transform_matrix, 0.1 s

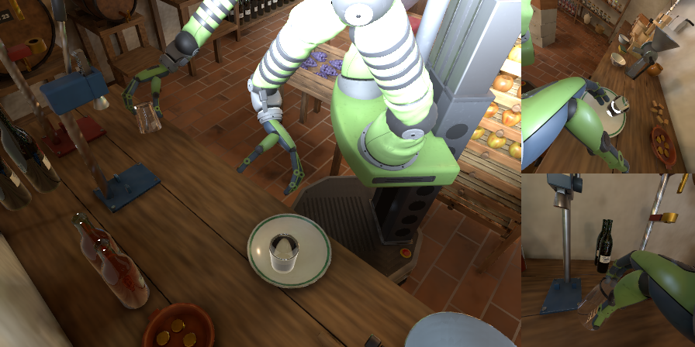R 802 31 144, 20 50 -84, 90 25 36, 64, tips 15 -1 146, 24 77 144, 6 78 144. L 439 354 170, 45 72 -53, 89 -36 27, 113, tips 15 23 143, 23 -105 144, 6 -105 144. Camera 456 920 810, -1 -67 -74, -100 3 -1
right matrix: -0.384 0.902 0.198 0.802 0.832 0.245 0.497 0.031 0.400 0.355 -0.845 0.144; gripper: 0.064; thumb: 0.015 -0.001 0.146; index: 0.024 0.077 0.144; middle: 0.006 0.078 0.144
left matrix: -0.004 0.894 0.448 0.439 0.597 -0.357 0.718 0.354 0.802 0.271 -0.532 0.170; gripper: 0.113; thumb: 0.015 0.023 0.143; index: 0.023 -0.105 0.144; middle: 0.006 -0.105 0.144

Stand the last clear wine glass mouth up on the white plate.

right matrix: -0.345 0.927 0.150 0.789 0.746 0.174 0.644 0.049 0.570 0.334 -0.751 0.157; gripper: 0.049; thumb: 0.017 0.013 0.148; index: 0.022 0.065 0.141; middle: 0.006 0.070 0.142
left matrix: -0.044 0.810 0.584 0.465 0.702 -0.391 0.595 0.329 0.711 0.437 -0.551 0.177; middle: 0.006 -0.106 0.144
